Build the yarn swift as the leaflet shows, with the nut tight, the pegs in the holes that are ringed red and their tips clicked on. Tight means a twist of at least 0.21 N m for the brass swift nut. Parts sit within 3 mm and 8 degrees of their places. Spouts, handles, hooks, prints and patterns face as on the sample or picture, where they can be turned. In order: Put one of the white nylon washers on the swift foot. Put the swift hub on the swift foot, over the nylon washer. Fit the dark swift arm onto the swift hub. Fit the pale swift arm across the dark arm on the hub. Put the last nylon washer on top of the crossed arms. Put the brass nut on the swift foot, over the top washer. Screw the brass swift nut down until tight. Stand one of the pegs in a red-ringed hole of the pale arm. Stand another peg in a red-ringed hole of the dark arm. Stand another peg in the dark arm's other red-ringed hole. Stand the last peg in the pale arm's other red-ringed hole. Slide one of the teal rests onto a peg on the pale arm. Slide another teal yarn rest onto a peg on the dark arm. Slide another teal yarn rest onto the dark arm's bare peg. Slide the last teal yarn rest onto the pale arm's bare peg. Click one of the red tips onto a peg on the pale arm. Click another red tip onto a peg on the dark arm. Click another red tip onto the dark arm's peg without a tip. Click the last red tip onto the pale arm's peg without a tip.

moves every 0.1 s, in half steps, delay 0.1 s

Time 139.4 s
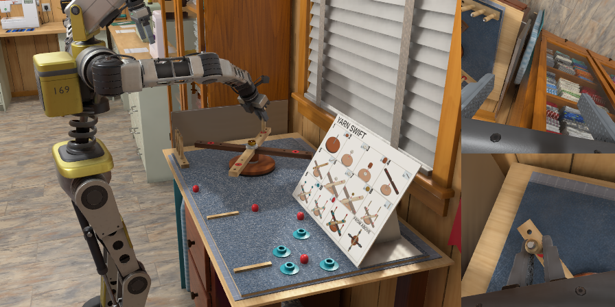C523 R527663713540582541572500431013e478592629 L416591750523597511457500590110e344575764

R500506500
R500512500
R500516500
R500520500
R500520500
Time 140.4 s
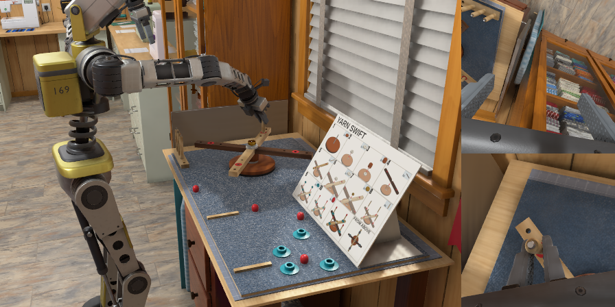C523 R527666713540582541572500431013e478594630 L416591750523597511457500591110e344575764

hold
hold
R500498500
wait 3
R491478488
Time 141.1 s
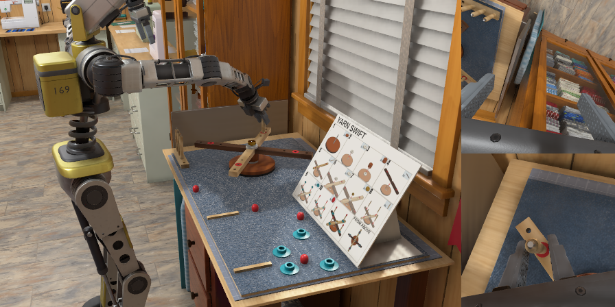C523 R527666713540582541572500430026e478594629 L416591750523597511457500590110e344575764

R481458479
R477450475
R473456477
R467474481
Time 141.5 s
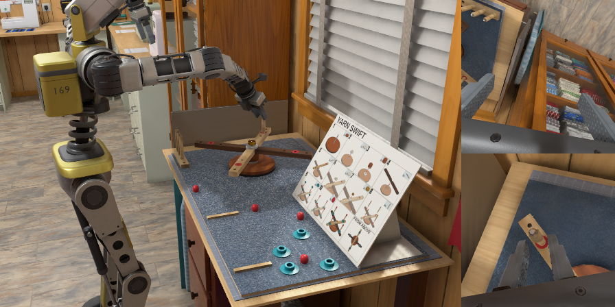C523 R524658709540582542572500431026e481586624 L416591750523597511457500591110e344575764

R455492486e501464486
R431500483498502502500
R409500478
R397500474496500502500
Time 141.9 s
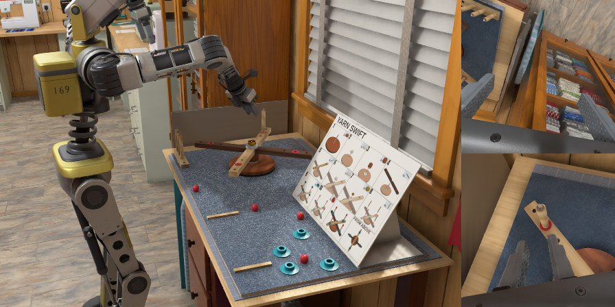C523 R514655706540582541572500430026e481577620 L416591750523597511457500591110e344575764

R395500472
R393502473498502502500e494476500
R393502473498502504500e492480506
R393500475e491484512
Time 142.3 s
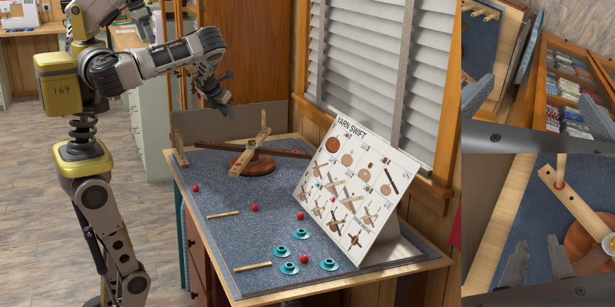C523 R491655700539583539571500430026e481571618 L416592750523597511457500590110e344575764

R395502472496500504503e489490520
R393502473e487494527
R395500474498502502500e485498533
R403504476498502502500e482500539
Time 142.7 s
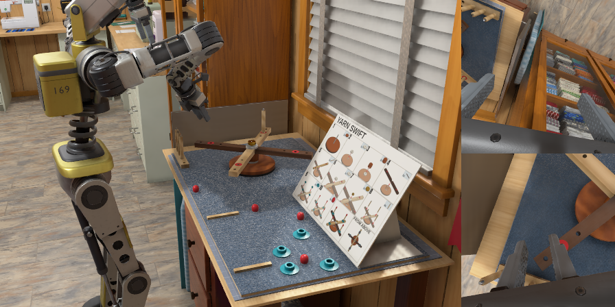C523 R468655694538585538571500430029e478568622 L416591750523597511457500591110e344575764

R417508479
R443522486498500502500
R472532493
R492524496
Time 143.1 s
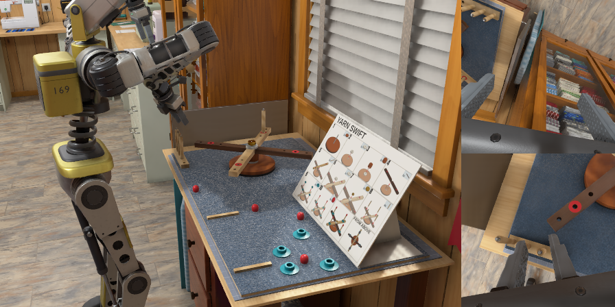C523 R450657689537585537570500429029e475570630 L416591750523597511457500590110e344575764

R498508500
R500500500
hold
R500502500
R500518500
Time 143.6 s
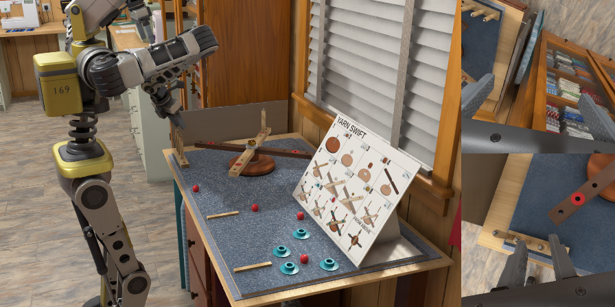C523 R449660689537586536570500429029e475572631 L416591750523597511457500590110e344575764

R500534502
R500546502
R500554500e495538516
R500558500e495538516
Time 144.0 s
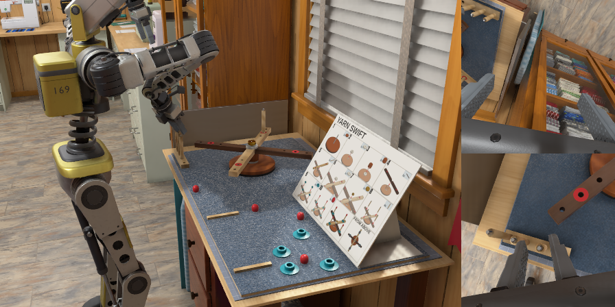C523 R449666689537586536570500429029e475578633 L416591750523597511457500590110e344575764

R500558500e495542514
R500552500
R500542500
R500522500
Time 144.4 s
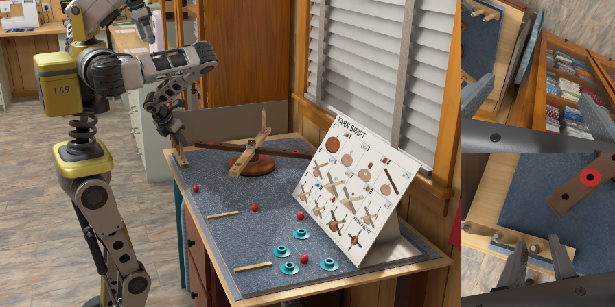C523 R449679689537586536570500429029e474586636 L416591750523597511457500590110e344575764

hold
hold
R500500500500500500471
hold
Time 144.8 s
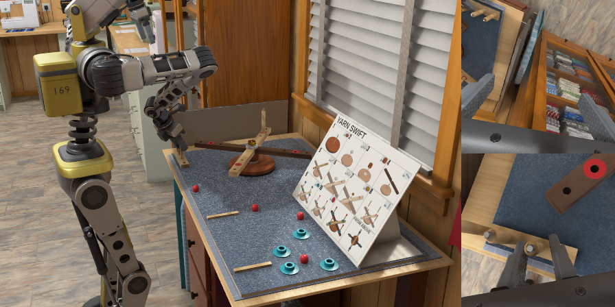C523 R449682689537586536570500429029e474589636 L416591750523597511457500590110e344575764

hold
hold
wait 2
R500482500
R500460500
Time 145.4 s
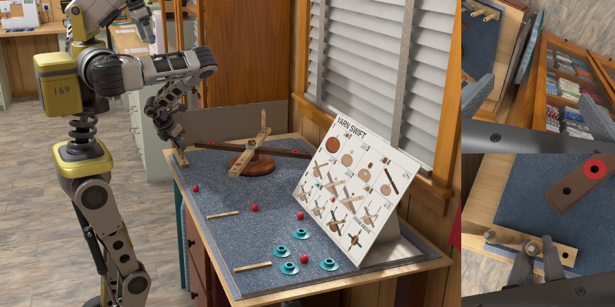C523 R449681689537586537570500429013e474589636 L416591750523597511457500590110e344575764

R502440498e502452492
R504432498e503440486
R522438489
R543454478500502500500
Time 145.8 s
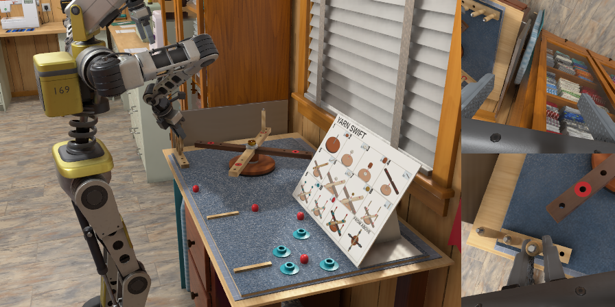C523 R450668689537586537570500429013e475579634 L416592750523597511457500590110e344575764

R567470465
R584482456500502500500e529468421
R592486452500504500500e524468417
R594486452e524486407
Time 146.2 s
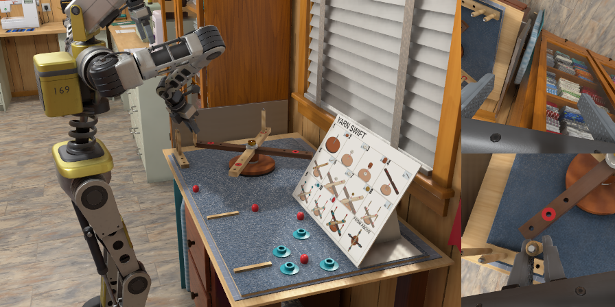C523 R465662681537586536569500428013e480571620 L416591750523597511457500591110e344575764

R594486452498504500500e527514389
R596486454e521534387
R598488460500504500500e512528399
R599490466e503520420
